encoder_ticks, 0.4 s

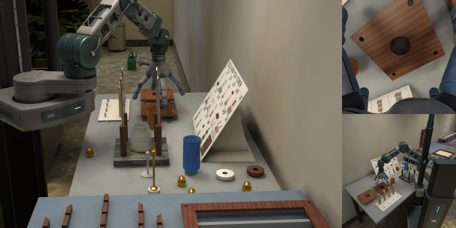R joints -42 -57 49 84 -1 47 41, 111 562 810, -1 1 -100, 52 85 0, 160, tips 0 -105 150, 106 0 150, 0 106 149, -106 0 150. Torso joints 583. Base. Camera 1495 -813 1459, -65 68 -35, 72 69 0
1574,1398,2600,3009,2041,2577,2509,160,0,-105,150,106,0,150,0,106,149,-106,0,150,583,0,0,2048

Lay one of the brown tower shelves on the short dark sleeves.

1556,1410,2641,2993,2045,2560,2518,160,0,-106,150,106,0,150,0,106,149,-106,0,149,583,0,0,2048
